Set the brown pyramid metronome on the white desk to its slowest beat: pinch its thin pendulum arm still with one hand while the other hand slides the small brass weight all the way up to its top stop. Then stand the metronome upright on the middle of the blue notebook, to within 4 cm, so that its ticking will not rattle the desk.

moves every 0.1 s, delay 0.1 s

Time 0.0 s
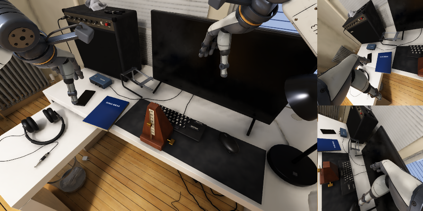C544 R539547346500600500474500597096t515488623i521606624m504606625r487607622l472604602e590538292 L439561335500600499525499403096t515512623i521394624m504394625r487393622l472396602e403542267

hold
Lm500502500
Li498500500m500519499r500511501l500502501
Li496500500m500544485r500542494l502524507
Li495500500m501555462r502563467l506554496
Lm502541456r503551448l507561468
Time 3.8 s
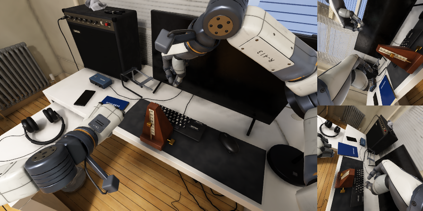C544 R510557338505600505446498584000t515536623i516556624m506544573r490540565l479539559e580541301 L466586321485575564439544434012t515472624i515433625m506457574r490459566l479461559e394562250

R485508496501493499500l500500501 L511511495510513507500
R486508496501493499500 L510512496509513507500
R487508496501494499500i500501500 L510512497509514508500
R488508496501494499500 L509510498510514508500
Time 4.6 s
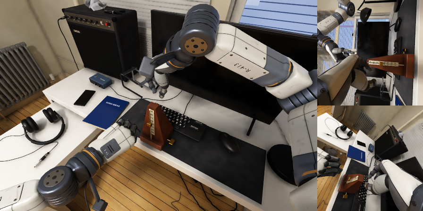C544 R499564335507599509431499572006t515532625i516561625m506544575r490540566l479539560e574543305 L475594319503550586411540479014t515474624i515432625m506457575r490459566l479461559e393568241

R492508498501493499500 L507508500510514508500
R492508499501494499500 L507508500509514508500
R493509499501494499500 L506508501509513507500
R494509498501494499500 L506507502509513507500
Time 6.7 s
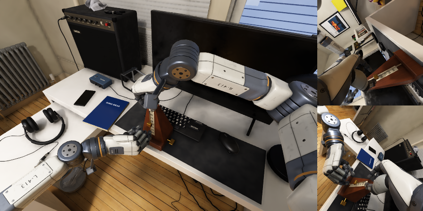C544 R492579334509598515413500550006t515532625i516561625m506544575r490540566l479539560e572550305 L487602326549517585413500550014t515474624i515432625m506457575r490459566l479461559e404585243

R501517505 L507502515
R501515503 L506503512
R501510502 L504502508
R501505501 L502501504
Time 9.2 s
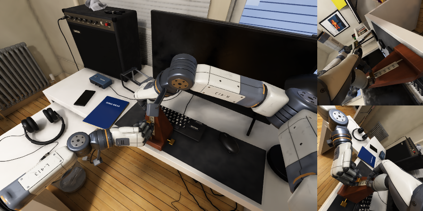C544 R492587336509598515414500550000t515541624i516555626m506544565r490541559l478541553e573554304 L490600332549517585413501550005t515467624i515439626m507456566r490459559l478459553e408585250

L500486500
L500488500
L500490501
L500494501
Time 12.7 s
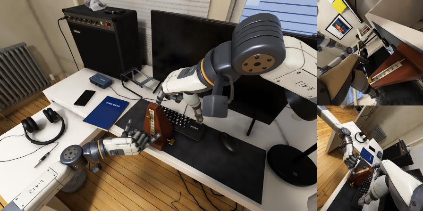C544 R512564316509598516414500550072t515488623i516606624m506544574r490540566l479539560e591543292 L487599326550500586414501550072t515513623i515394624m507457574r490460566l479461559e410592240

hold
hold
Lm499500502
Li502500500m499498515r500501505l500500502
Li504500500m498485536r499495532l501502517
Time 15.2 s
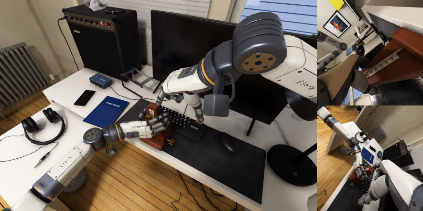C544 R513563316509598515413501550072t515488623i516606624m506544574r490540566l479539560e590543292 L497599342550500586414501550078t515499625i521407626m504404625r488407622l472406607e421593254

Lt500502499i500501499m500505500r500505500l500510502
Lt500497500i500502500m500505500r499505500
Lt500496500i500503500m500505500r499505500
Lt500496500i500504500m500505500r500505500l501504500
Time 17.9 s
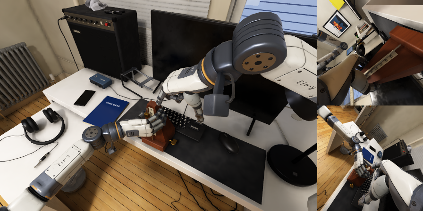C544 R513563316509598515413501550072t515488623i516606624m506544574r490540566l479539560e590543292 L497596342550500586414501550050t518488624i520421625m504425625r487429621l473428610e419592255

Lt499457487r500505499
L500498500
hold
hold
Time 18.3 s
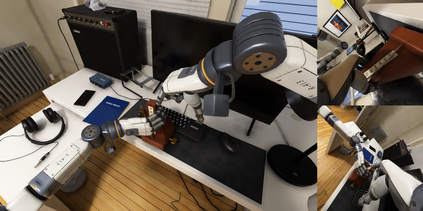C544 R513563316509598515413501550072t515488623i516606624m506544574r490540566l479539560e590543292 L496595342550500586414501550050t518488625i520421625m504425625r487429621l473428610e419591255

Lt498456487r501505499
hold
hold
Lt497456487
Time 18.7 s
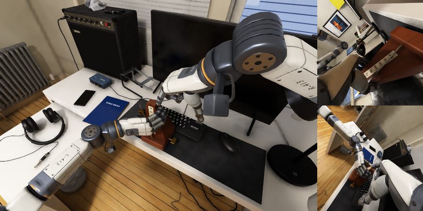C544 R513563316509598515413501550072t515488623i516606624m506544574r490540566l479539560e590543292 L496595342550500586414501550050t517488625i520421625m504425625r487429621l473428610e419591255

hold
hold
hold
hold
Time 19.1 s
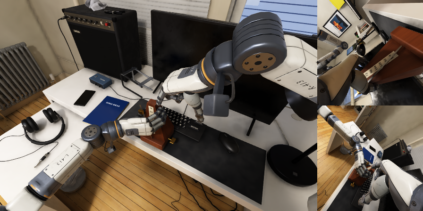C544 R513563316509598515413501550072t515488623i516606624m506544574r490540566l479539560e590543292 L496595342550500586414501550050t516488625i520421625m504425626r487429621l473428610e419591255

hold
hold
hold
hold
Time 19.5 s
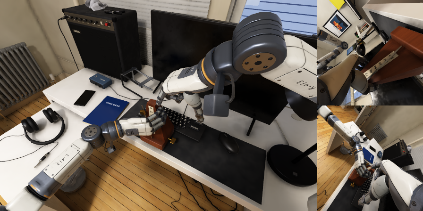C544 R513563316509598515413501550072t515488623i516606624m506544574r490540566l479539560e590543292 L496595342550500586414501550050t516488624i520421625m504425626r487429621l473428610e419591255

hold
hold
hold
hold
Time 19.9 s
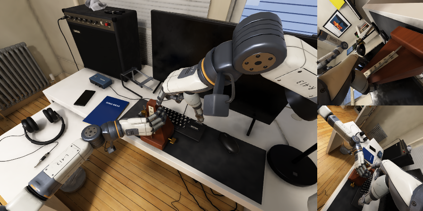C544 R513563316509598515413501550072t515488623i516606624m506544574r490540566l479539560e590543292 L496595342550500586414501550050t516488624i520421625m504425626r487429621l473428610e419591255

Lt498457486i501525494
hold
hold
hold
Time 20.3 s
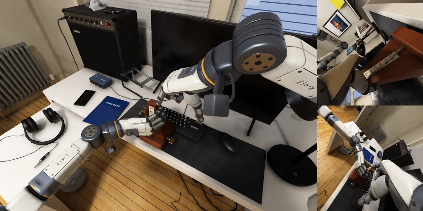C544 R513563316509598515413501550072t515488623i516606624m506544574r490540566l479539560e590543292 L496595342550500586414501550050t514488624i522422625m504425626r488428622l473428610e419591255

hold
L496495502
L490491506500499500500
L482489510500496500500t502457487
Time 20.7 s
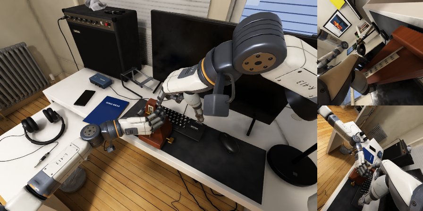C544 R513563316509598515413501550072t515488623i516606624m506544574r490540566l479539560e590543292 L495594342550500586414501550049t513488624i522422625m504425626r488428622l473428610e419591255

L476489514500493500500
L469490519500490500500
L462491523501487500500
L458493525501487500500
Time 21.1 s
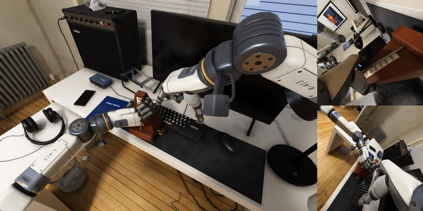C544 R513563316509598515413501550072t515488623i516606624m506544574r490540566l479539560e590543292 L483590350539500592408501539049t513488624i522422625m504425626r488428622l473428610e415588255

L458496524500488500500
L458497525500488500500
L458499525500488500500t503457487i498524494m501515495
L459500525500488500500
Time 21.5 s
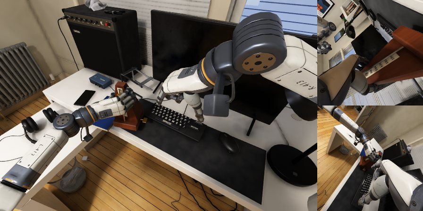C544 R513563316509598515413501550072t515488623i516606624m506544574r490540566l479539560e590543292 L464589361521500598402501521049t513488624i522422625m504425626r488428622l473428610e413586256

L459502525500488500500
L459504525500487500500
L461506524500487500500
L467508520500488500500t503456487
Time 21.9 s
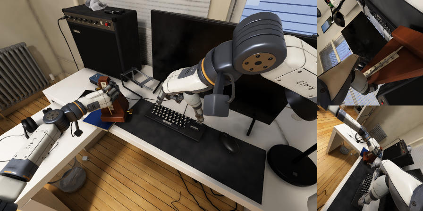C544 R513563316509598515413501550072t515488623i516606624m506544574r490540566l479539560e591543292 L445590373503500600400502503049t514488624i522422625m504425625r488429621l473428610e414584259

L473509516500491500500
L481510512500495500500
L488509507
L495504503
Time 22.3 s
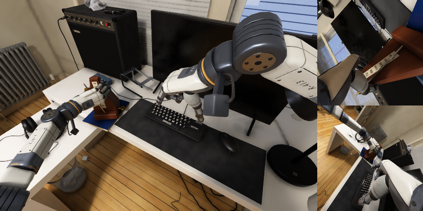C544 R513563316509598515413501550072t515488623i516606624m506544574r490540566l479539560e591543292 L433595380492500600400502492049t515488624i521422625m504425625r488429621l473428610e419583264

hold
hold
hold
hold
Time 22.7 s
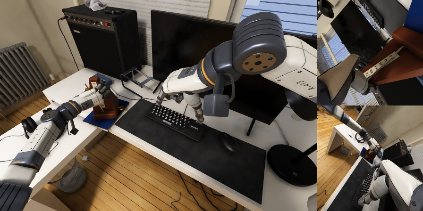C544 R513563316509598515413501550072t515488623i516606624m506544574r490540566l479539560e590543292 L433595380492500600400501492049t515488624i521422625m504425625r488429621l473428610e420582266

hold
hold
hold
L499503500
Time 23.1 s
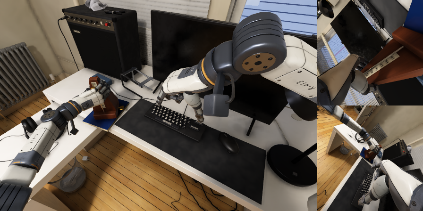C544 R513563316509598515413501550072t515488623i516606624m506544574r490540566l479539560e590543292 L433595380492500600400501492049t515488624i521422625m504425625r488429621l473428610e420582266

L499505500
L500499500t504456487m501514496
hold
L499499501
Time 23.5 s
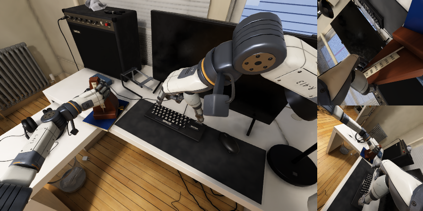C544 R513563316509598515413501550072t515488623i516606624m506544574r490540566l479539560e590543292 L433596380492500600400501492049t514488624i521422625m504425625r488429621l473428610e420582266

hold
hold
hold
hold
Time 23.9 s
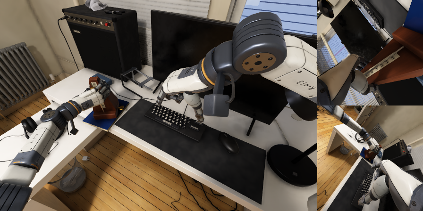C544 R513563316509598515413501550072t515488623i516606624m506544574r490540566l479539560e590543292 L433595380492500600400501492049t515488624i521422625m505425625r488429621l473428610e420582266

hold
hold
Lt505456487m500514496
hold
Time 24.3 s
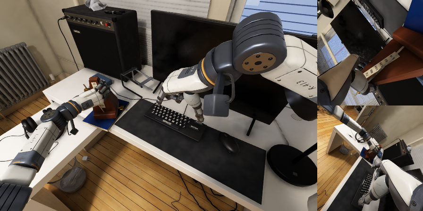C544 R513563316509598515413501550072t515488623i516606624m506544574r490540566l479539560e590543292 L432595380492500600400501492049t515488624i521422625m505425625r488429621l473428610e420582266

L500500500t502477496i499513498m500507498r500503499
Lt499500500i500501500m501500500r500500501
L500501500t500502500i500498500m500498500r500498500l500498500
Lt500504500i500496500m500496500r500496500l500495500
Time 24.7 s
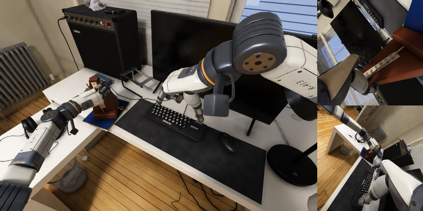C544 R513563316509598515413501550072t515488623i516606624m506544574r490540566l479539560e590543292 L433595380492500600400501492051t515489624i521421625m505425625r488428621l473428610e420582266

Lt500508499i500490500m500489500r500488500l500486500
Lt500518499i500477499m500481500r501477500l499476496
Lt500513500i500482500m499480500r500481500l500480495
L500500500t500507500i500493499m499488499r500486499
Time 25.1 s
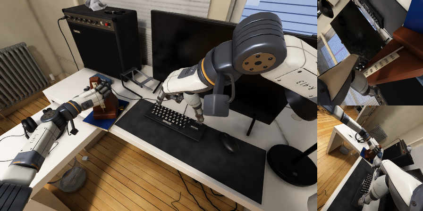C544 R513563316509598515413501550072t515488623i516606624m506544574r490540566l479539560e590543292 L432596380492500600400501492082t515503624i521403626m505409626r488410622l472408608e420582266

Lm499496499l501497499
Lt500498501i500503500l500499500
Lm500501500
hold
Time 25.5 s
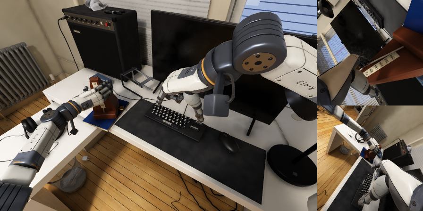C544 R513563316509598515413501550072t515488623i516606624m506544574r490540566l479539560e590543292 L432596380492500600400501492088t515505624i521402625m504401625r488402621l472401605e420582266

L501500498t501507498i500492499m500492500r500494500l500494497
L504499493
L506498485r500494500
L507498477r500496500
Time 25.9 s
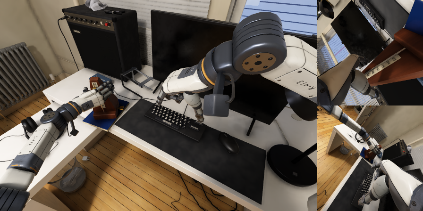C544 R513563316509598515413501550072t515488623i516606624m506544574r490540566l479539560e590543292 L434595378492500600400502492096t515511623i522394624m504395625r488396621l472397603e419583264

L508497469t500501500
L508494462
L507492457
L506491456
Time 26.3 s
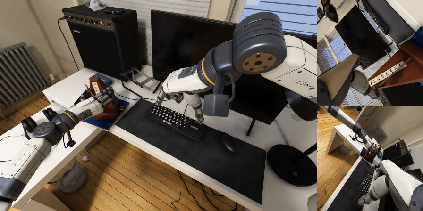C544 R513563316509598515413501550072t515488623i516606624m506544574r490540566l479539560e590543292 L437594363491501600400502491096t515512623i521394624m504394625r488393621l472396603e410587250

L504489461501500500500
L503489471
L502492483
L501496494
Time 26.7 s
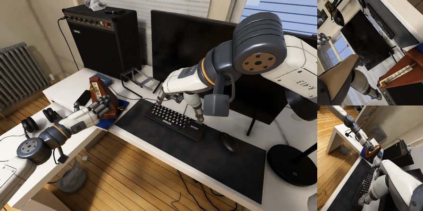C544 R513563316509598515413501550072t515488623i516606624m506544574r490540566l479539560e591543292 L439590348491501600400502491096t515512623i521394624m504394625r488393621l472396603e401585234

hold
hold
L500500500
hold
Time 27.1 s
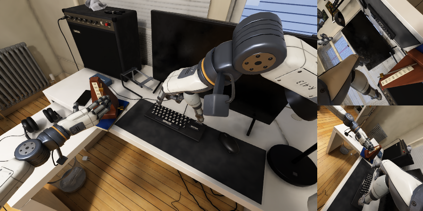C544 R513563316509598515413501550072t515488623i516606624m506544574r490540566l479539560e590543292 L439589347491501600400502491096t515512623i521394624m504394625r488393621l472396603e401585233

hold
hold
hold
hold
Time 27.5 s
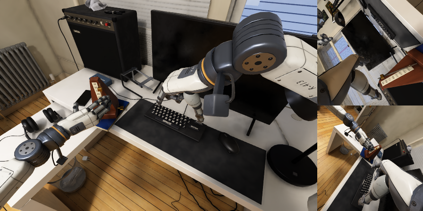C544 R513563316509598515413501550072t515488623i516606624m506544574r490540566l479539560e590543292 L439589347491500600400502491096t515512623i521394624m504394625r488393621l472396603e401585233

hold
hold
hold
hold
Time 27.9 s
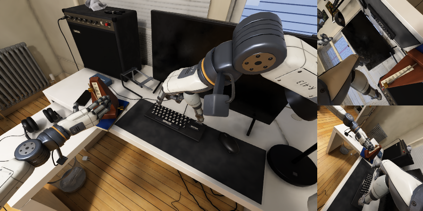C544 R513563316509598515413501550072t515488623i516606624m506544574r490540566l479539560e590543292 L439589347491500600400502491096t515512623i521394624m504394625r488393621l472396603e401585233

hold
hold
hold
hold
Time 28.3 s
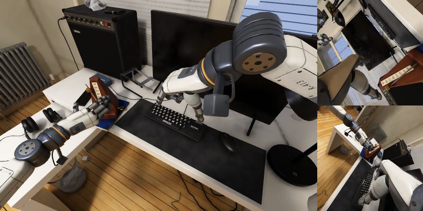C544 R513563316509598515413501550072t515488623i516606624m506544574r490540566l479539560e590543292 L439589347491500600400502491096t515512623i521394624m504394625r488393621l472396603e401585233

done
